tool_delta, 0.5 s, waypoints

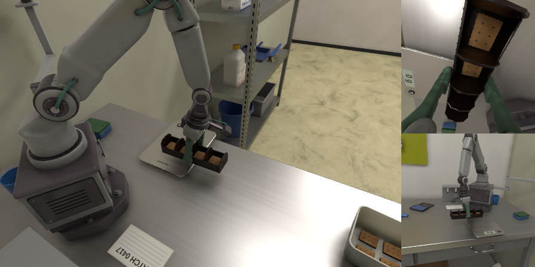R -44 511 538, -16 98 8, -48 0 -88, 57. Camera 594, -3 64 77, 100 4 0

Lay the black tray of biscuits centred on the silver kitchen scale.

R413466537500499501497
